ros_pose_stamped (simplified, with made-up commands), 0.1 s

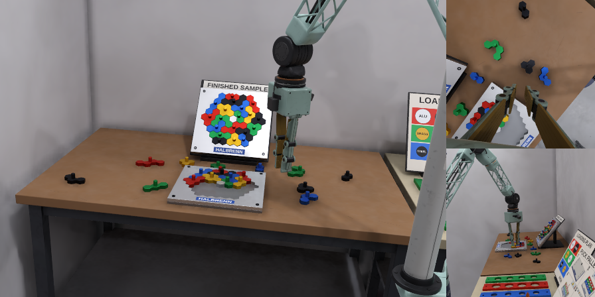R 534 458 94, 0 -2 -100, -88 -47 1, 25. Base. Camera -824 518 609, 94 9 -34, 11 -99 5
pose: {position: {x: 0.5343, y: 0.4581, z: 0.0936}, orientation: {x: 0.858, y: -0.514, z: 0.005, w: 0.008}}
gripper: {position: 0.0253}
base: {forward: 0.0000, left: 0.0000, turn_left: 0.000}

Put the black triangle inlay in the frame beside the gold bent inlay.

pose: {position: {x: 0.5435, y: 0.4255, z: 0.0895}, orientation: {x: 0.849, y: -0.529, z: 0.003, w: 0.004}}
gripper: {position: 0.0279}
base: {forward: -0.0001, left: 0.0001, turn_left: 0.000}
